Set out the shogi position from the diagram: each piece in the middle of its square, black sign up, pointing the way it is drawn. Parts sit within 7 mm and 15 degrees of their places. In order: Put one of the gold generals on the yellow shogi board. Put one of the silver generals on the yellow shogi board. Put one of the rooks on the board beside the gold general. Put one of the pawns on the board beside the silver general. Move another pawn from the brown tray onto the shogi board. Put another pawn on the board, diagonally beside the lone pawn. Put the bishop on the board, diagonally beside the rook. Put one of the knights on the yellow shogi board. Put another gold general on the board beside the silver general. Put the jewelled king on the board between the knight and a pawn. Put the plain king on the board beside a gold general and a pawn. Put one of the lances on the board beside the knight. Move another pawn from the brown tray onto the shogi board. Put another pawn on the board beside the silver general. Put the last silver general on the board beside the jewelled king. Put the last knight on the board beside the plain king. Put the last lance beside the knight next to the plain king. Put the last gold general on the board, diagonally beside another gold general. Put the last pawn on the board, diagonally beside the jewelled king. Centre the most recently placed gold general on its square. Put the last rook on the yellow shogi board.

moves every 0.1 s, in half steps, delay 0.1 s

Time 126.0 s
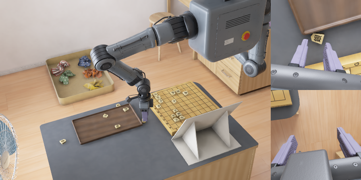C536 R584782722470595513459475587094e643763644 L492821617500600500510500599037e450698580

hold
hold
hold
L498514500
L496528501500502500500
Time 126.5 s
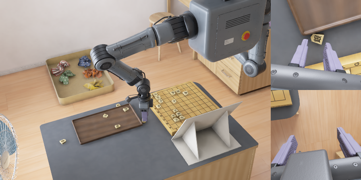C536 R584782722470595513459475588094e643763644 L492821617500600500511500599037e450697580

L498530500
L498522500
L500522500
L500524500502500500487
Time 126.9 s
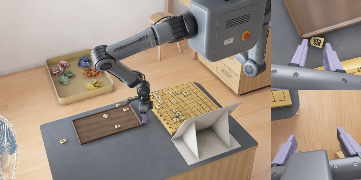C536 R584782722470595513459475587094e643763644 L492825617500600499512501599037e450700583

hold
L500524500
hold
hold
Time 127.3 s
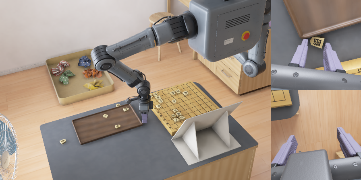C536 R584783722470595513459475588094e643763644 L492825617498600498511502599037e450701584

hold
L501522512
L500508510
L500490510
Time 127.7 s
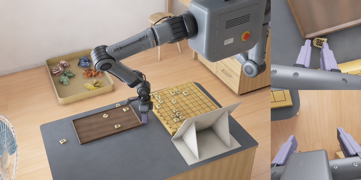C536 R584783722470595513459475588094e643763644 L492825615498600497512503599024e450700583

L500464510
L501444504
L505446511502496500500
L516456525500492498500
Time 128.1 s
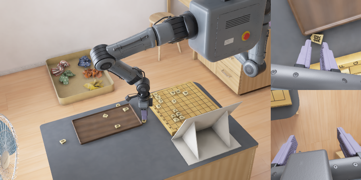C536 R584782722470595513459475587094e643763644 L492818617499600500511500599024e450696578

L530474548500486498500
L543492568500478500500e491536584
L558500589500470500500e496550620
L568502603500466500500e508556640
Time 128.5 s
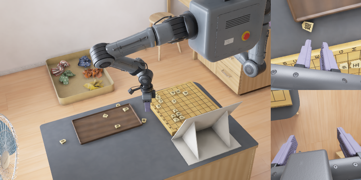C536 R584783722470595513459475588094e643763644 L499812629500600500497500600024e449701594

L571502609500464500500e525554648
L568502607500464500500
L559502595500468500500
L549506577498474500500
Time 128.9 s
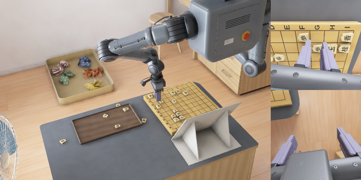C536 R584782722470595513459475588094e643763644 L513812650500600500474500597024e453710617

L535512551500482500500
L522516532500490500500
hold
L501502504
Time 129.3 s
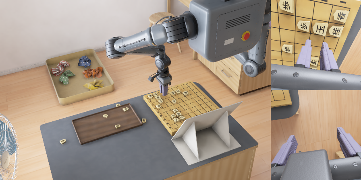C536 R584782722470595513459475588094e643763644 L521815662500600500460500592024e461716631

hold
hold
L494494491500500500516
L487486480
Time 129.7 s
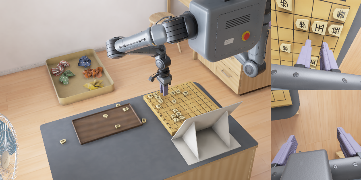C536 R584782722470595513459475588094e643763644 L521815663500600500460500592024e461716631

L475486465500502500500
L463492449500504500500
L453498431500506500500
L446500418500506500500e464466402
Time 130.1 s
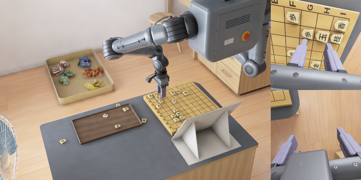C536 R584782722470595513459475587094e643763644 L516812655500600500462500592040e456712623

L443500415500506500500e469460394
L445502416500506500500e476460389
L445514414500508500500e488462388
L445526416500508500500e496462396
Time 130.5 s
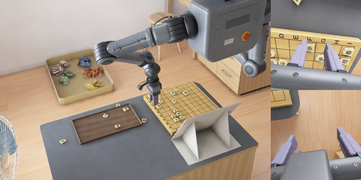C536 R584782722470595513459475588094e643763644 L504812637500600500466500594040e450705600

L450532428502506500500
L457532440502504500500
L472526459500504500500
L484520475
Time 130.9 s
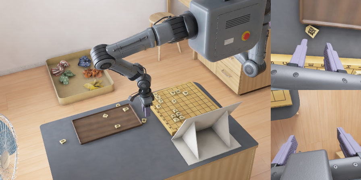C536 R584782722470595513459475588094e643763644 L493818621500600500471500596040e450698582

L494510491
hold
hold
L498514499
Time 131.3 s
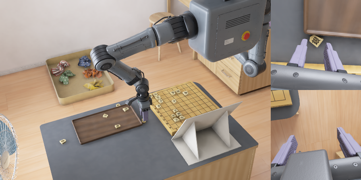C536 R584782722470595513459475588094e643763644 L491821618500600500472500596040e450698580

L495526497
L498528499
L500524500
L500516500
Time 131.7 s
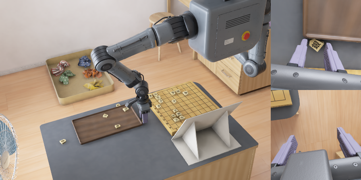C536 R584782722470595513459475588094e643763644 L490825618500600500472500596040e450700581

L500508500500500500487
hold
hold
hold
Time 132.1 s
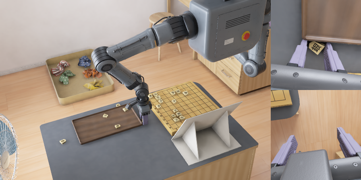C536 R584782722470595513459475587094e643763644 L490828617500600500472500596040e451701582

hold
hold
L500498500
L500484500500500500493
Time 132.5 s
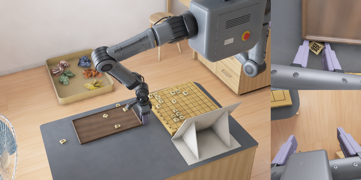C536 R584782722470595513459475588094e643763644 L490828617500600500472500596032e451701582

L500468500500500500504
L500452500
L500444502
L507448511500496500500
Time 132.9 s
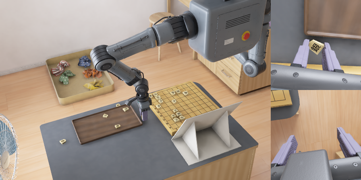C536 R584782722470595513459475588094e643763644 L490818618500600500472500596032e450696577

L516458523500492500500
L529476546500486500500
L543492568500478500500e489534585
L556500590498472500500e491550619
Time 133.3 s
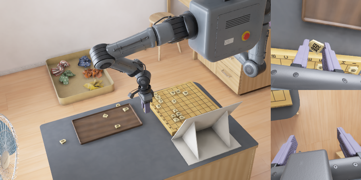C536 R584783722470595513459475588094e643763644 L495812625500600501463499593032e450696580

L566500604498466500500e505560636
L570500607500464500500e520556639
L568502605500464500500e531548632
L559504593500468500500e537540613
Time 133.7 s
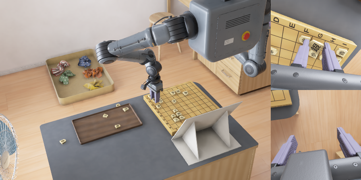C536 R584782722470595513459475588094e643763644 L511812650500600500439500579032e453710615

L551506576500474500500e537530588
L535510551500482500500
L521514530500488500500
L510510514
